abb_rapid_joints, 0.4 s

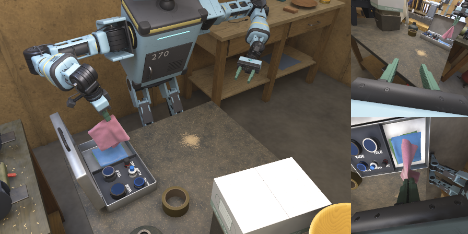R joints 131 87 -99 113 107 -93 111, 380 -430 220, -3 24 -97, -99 -10 1, 2. L joints 75 94 -80 133 -4 15 -110, 391 250 180, 50 -81 -31, -85 -53 0, 52. Torso joints 436. Base. Camera 1237 -621 930, -66 38 -65, 50 86 0
T_ROB_R: MoveAbsJ [130.5,87.5,-98.6,112.6,107.2,-93.1,110.7], vmax, fine, tool0;
T_ROB_R: g_MoveTo 2.1;
T_ROB_L: MoveAbsJ [74.5,94.4,-80.0,133.1,-4.3,15.2,-109.7], vmax, fine, tool0;
T_ROB_L: g_MoveTo 52.4;
Set_torso [435.7];
Set_base [0.0,0.0,0.0];

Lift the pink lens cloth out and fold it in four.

T_ROB_R: MoveAbsJ [131.8,86.9,-95.9,110.0,112.1,-96.0,110.8], vmax, fine, tool0;
T_ROB_R: g_MoveTo 3.0;
T_ROB_L: MoveAbsJ [73.0,88.5,-72.2,137.3,-30.7,9.9,-79.4], vmax, fine, tool0;
T_ROB_L: g_MoveTo 59.5;
Set_base [0.0,0.1,0.0];
